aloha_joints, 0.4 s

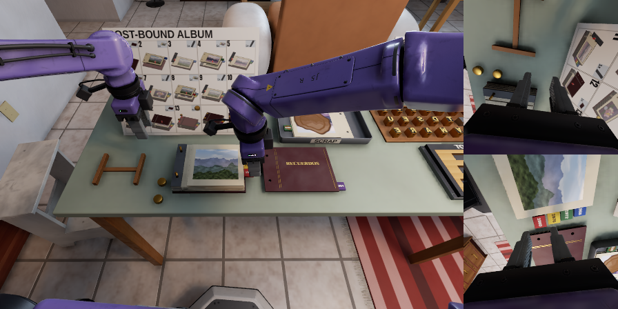R joints 133 6 49 99 109 77 -50, 448 -28 70, 1 -14 -99, 100 7 0, 35. L joints 140 39 31 98 -31 -80 -31, 524 271 101, 1 0 -100, 100 7 1, 35. Torso joints 657. Base. Head 4 53. Camera 124 6 545, 60 4 -80, 7 -100 0
[2.447, 0.681, 0.550, 1.704, -0.537, -1.403, -0.545, 0.37, 2.318, 0.107, 0.858, 1.736, 1.898, 1.337, -0.872, 0.37, 0.657, 0.000, 0.000, 0.000, 0.071, 0.930]

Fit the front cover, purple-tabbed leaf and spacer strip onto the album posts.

[2.448, 0.682, 0.549, 1.706, -0.538, -1.403, -0.544, 0.37, 2.457, 0.377, 0.726, 1.945, 1.842, 1.323, -0.985, 0.37, 0.657, 0.000, 0.000, 0.000, 0.072, 0.929]
